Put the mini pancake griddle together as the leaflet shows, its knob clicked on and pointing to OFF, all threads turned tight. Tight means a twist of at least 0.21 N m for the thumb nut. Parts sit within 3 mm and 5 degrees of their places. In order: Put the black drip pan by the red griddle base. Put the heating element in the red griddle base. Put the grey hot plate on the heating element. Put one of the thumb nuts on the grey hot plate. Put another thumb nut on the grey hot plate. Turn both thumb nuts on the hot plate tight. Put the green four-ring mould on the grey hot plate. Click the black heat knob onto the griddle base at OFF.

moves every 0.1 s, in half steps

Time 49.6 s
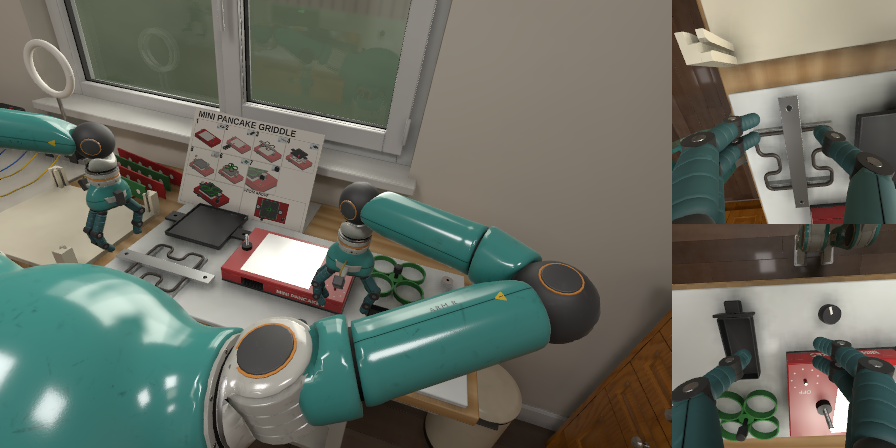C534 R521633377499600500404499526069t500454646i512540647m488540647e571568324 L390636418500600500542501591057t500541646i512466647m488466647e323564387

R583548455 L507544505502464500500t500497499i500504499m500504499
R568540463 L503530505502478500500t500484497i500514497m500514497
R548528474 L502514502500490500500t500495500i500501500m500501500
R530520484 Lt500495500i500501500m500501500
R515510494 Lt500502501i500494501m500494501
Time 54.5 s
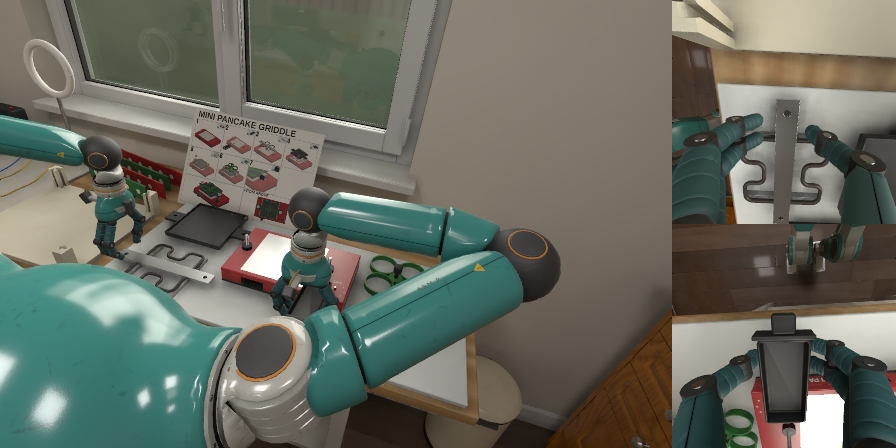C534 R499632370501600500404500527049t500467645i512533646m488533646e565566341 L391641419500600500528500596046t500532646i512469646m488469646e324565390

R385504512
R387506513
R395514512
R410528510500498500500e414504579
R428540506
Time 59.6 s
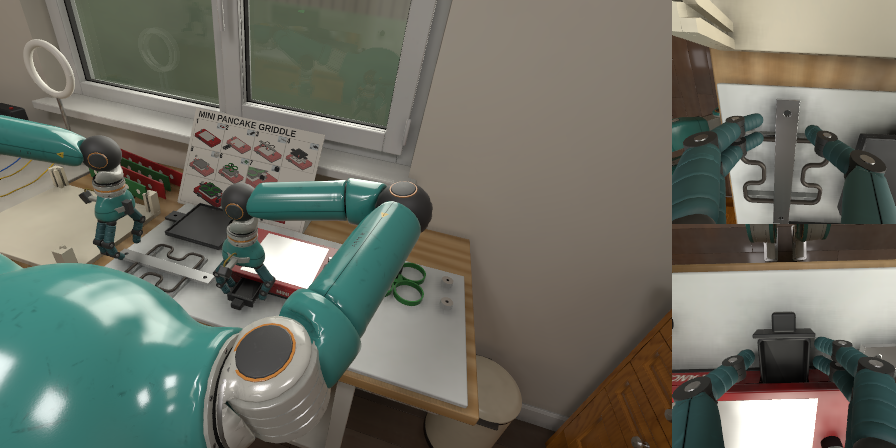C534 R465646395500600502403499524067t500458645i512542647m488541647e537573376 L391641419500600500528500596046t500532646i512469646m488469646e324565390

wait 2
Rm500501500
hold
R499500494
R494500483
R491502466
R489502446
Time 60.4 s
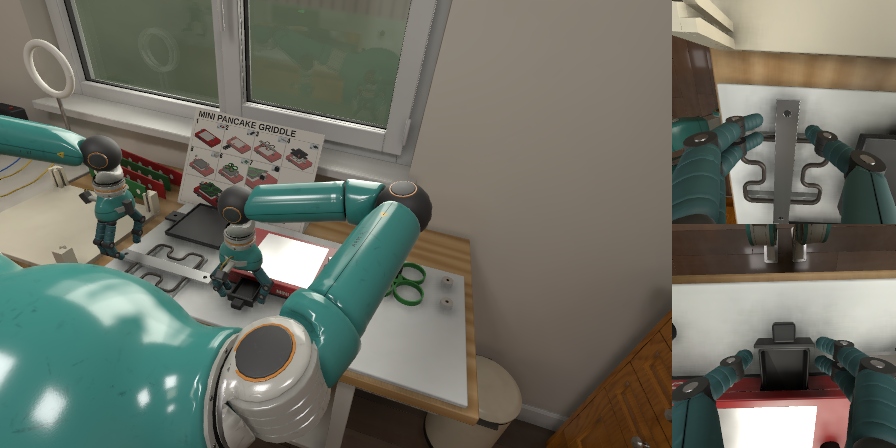C534 R465647392500600502403499524069t500456645i512543647m488543647e537573376 L391641419500600500528500596046t500532646i512469646m488469646e324565390

R497502437
R511502437
R525500451
R536500475e534492474
R538500503
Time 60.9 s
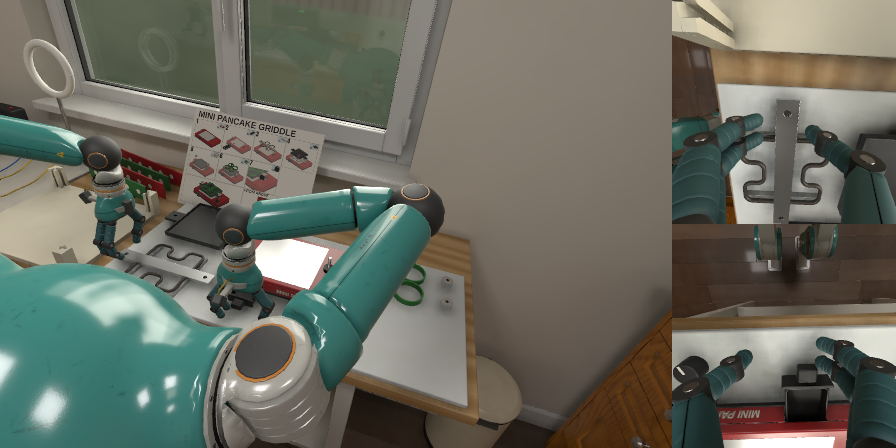C534 R469647378500600503403499524069t500456645i512543647m488543647e542572372 L391641419500600500528500596046t500532646i512469646m488469646e324565390

R530500528
R521500541
R513502540
R510500532
R507500523
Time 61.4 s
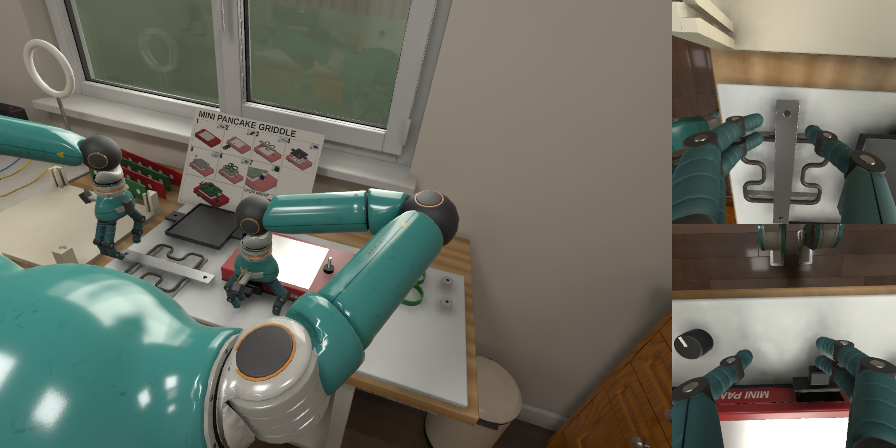C534 R474647386500600502403499524069t500456645i512543647m488543647e546573369 L391641419500600500528500596046t500532646i512469646m488469646e324565390

R504500515
R501500508
R501500504
R500500502
hold
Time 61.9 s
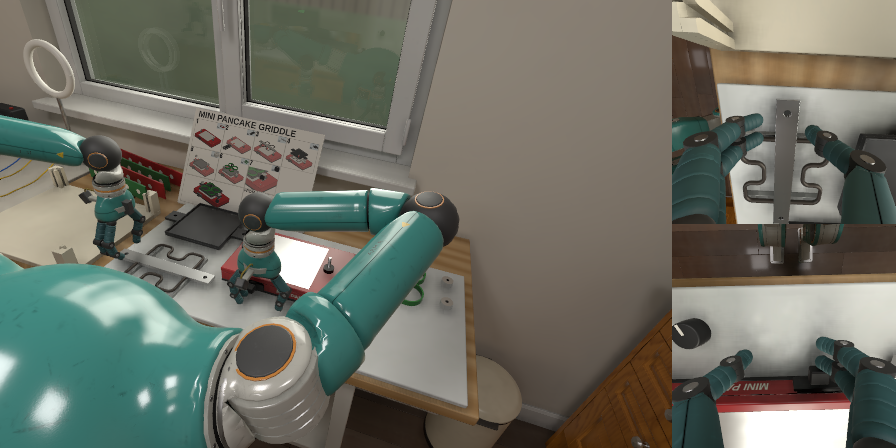C534 R475647389500600502403499524069t500456645i512543647m488543647e546573369 L391641419500600500528500596046t500532646i512469646m488469646e324565390

hold
hold
R499496496t500509500i500492500m500492500
R497490492t500502500i500498500m500499500
R495480493500496500500t500509499i500493499m500493499
R489470494500490500500t500505500i500495500m500495500
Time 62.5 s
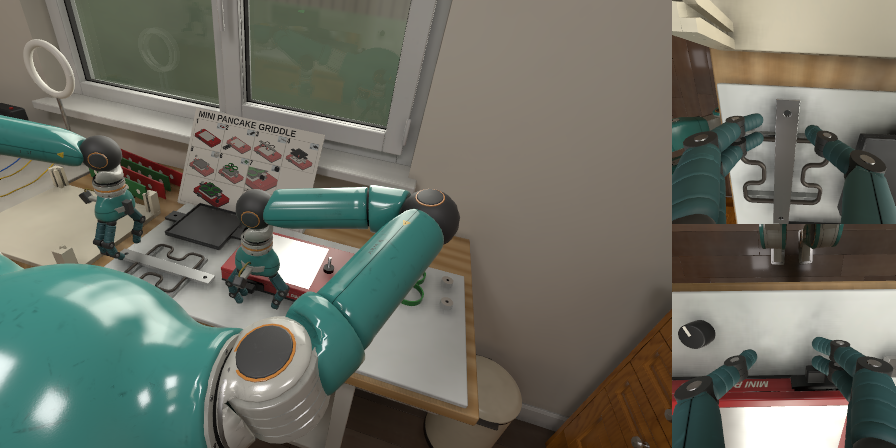C534 R474644387500600502402499522057t500463645i512537646m488538646e546572369 L391641419500600500528500596046t500532646i512469646m488469646e324565390

R477462503500478500500i500495500
R468460510498464500500t500504500i500495500m500495500e472476514
R457464520498450500500t500505500
R448472529500440500500t500513497i500490498m500490498
R443482534500434500500t500503500i500498500m500498500
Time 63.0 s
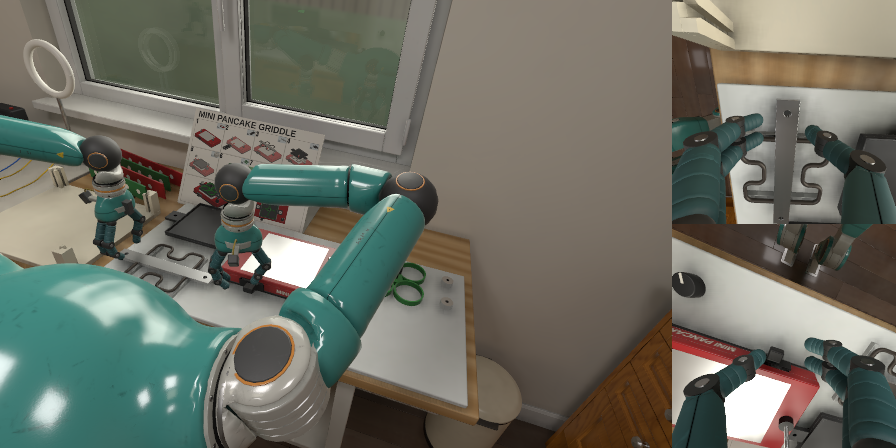C534 R464635391499600501401499485042t500471645i512530646m488530646e537568374 L391641419500600500528500596046t500532646i512469646m488469646e324565390

R441488534498430500500t500497501i500501501
R441496534500428498500i500503501e439508534
R439500534500428498500e437506532
R439506534500428498500e435516529
R443512534502430500500t500499500e442518524
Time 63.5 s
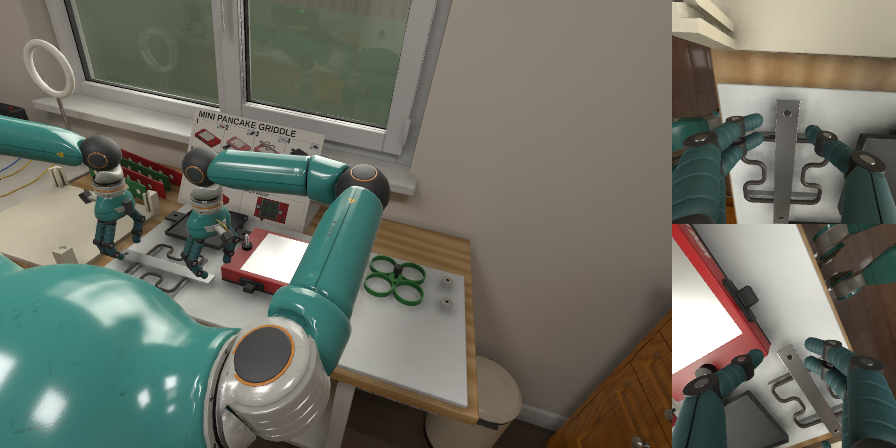C534 R447634400500600500433500426045t500469646i512531647m488530646e520571383 L391641419500600500528500596046t500532646i512469646m488469646e324565390

R450520529502438500500
R458524525500448500500
R469524518500462500500
R480520511502476500500
R491512505502488500500
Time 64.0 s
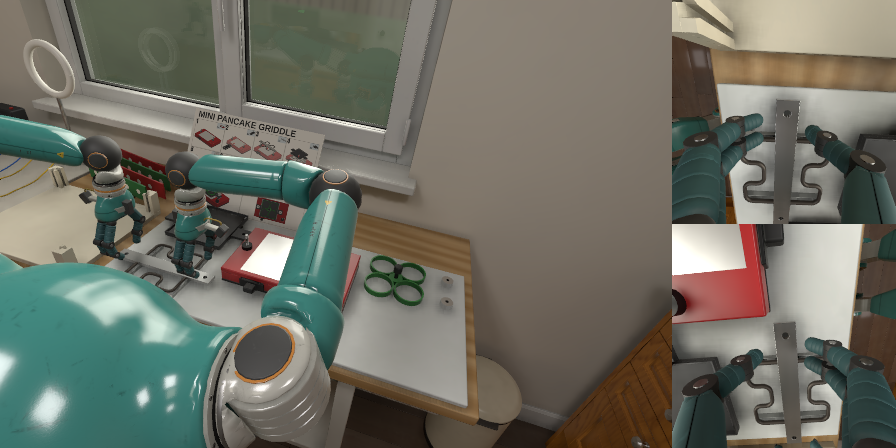C534 R437640406500600500470500405045t500468646i512531647m488530646e509577387 L391641419500600500528500596046t500532646i512469646m488469646e324565390

R498504500
hold
R500500500
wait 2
R500508500t500503500i500498500m500499500 L502506500t500497500i500502500m500502500
R498516498t500510498i500493499m500493499 L502514500t500488497i500508498m500508498
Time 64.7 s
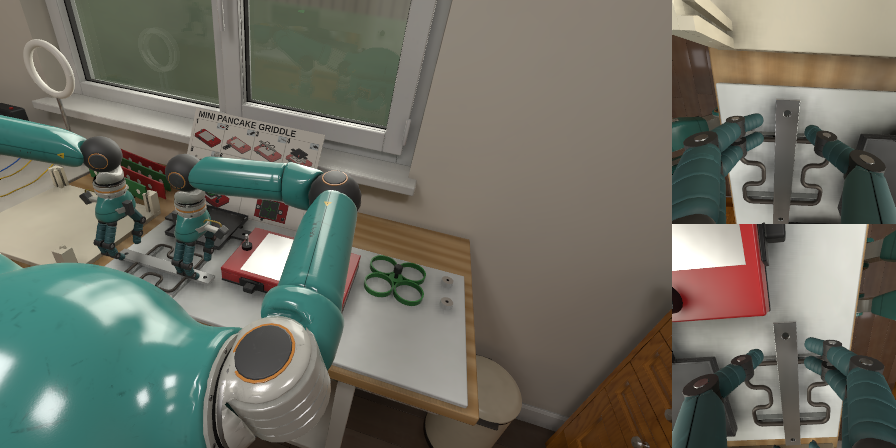C534 R437642406500600500471500404043t500470646i512530647m488530646e509577387 L391642419500600500528500596043t500530645i512470646m488470646e325565390

R498524498498498500500t500504500i500497500m500498500 L502520502t500496499i500503500m500503500
R498528498t500510497i500492498m500491498 L502524502502500500500t500488497i500510498m500510498
R498528498500498500500t500497501i500501501m500501501 L502526502t500504501i500498501m500498501
R498524498i500502501m500502501 L502522502t500505502
R500516498 L500514502t500508502
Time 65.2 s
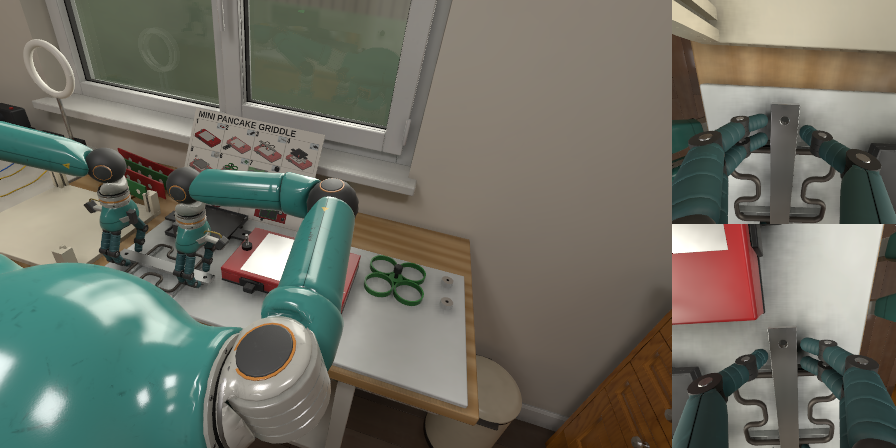C534 R436648406500600500473500404037t500473645i512527647m488527647e509582388 L391648420500600501528499596037t500527645i512473646m488473646e326566392

R500510500i500502500 L500508500
R500504500 Lt500501500
Rt500499500
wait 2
Rt500505500i500495500m500495500 Lt500495500i500505500m500505500
hold
